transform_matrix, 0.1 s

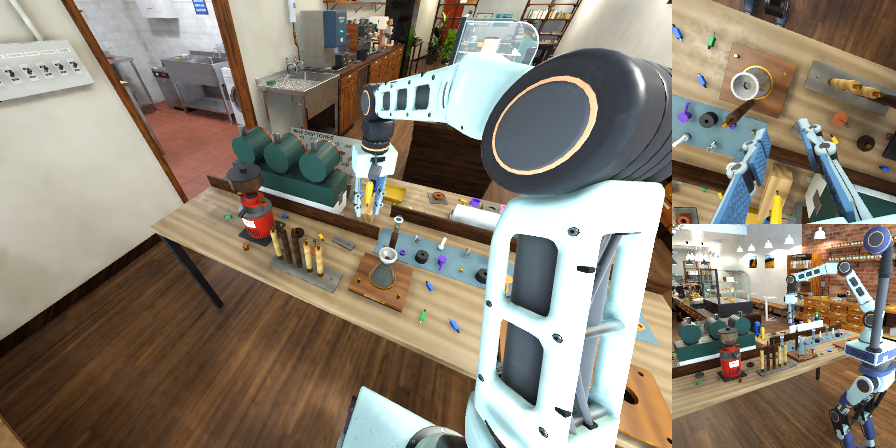R 485 298 307, 0 0 -100, -56 83 0, 40. Base. Head 25 44. Camera -6 169 724, 65 30 -69, 42 -91 0
matrix: -0.827 -0.563 0.002 0.485 -0.563 0.827 0.000 0.298 -0.002 -0.001 -1.000 0.307; gripper: 0.040
base: 0.000 0.000 0.000
head: 0.437 0.768

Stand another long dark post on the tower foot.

matrix: -0.774 -0.633 0.002 0.466 -0.633 0.774 0.000 0.340 -0.002 -0.001 -1.000 0.306
